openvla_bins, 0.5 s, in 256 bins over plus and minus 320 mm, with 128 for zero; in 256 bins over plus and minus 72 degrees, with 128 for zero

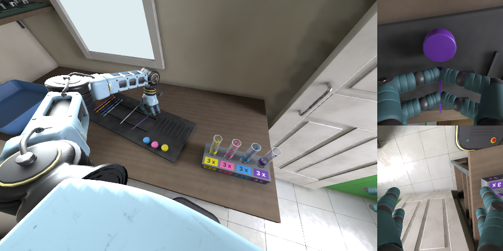R 466 183 255, 0 60 80, -90 -35 26, 112, tips 19 -66 131, 19 66 131, -19 66 131, -19 -66 131. L -222 -58 716, -19 78 59, 82 46 -34, 0, tips 19 6 109, 19 -7 110, -19 -5 109, -19 6 109. Base. Head 26 53. Camera 565, 0 -59 -80

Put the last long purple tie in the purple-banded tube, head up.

128 128 128 128 128 128 255 128 128 128 128 128 128 128 128 128 128 128 128 145 116 97 126 140 128 0 128 128 128 128 128 128 128 128 128 128 128 128 128 128 128 128 128
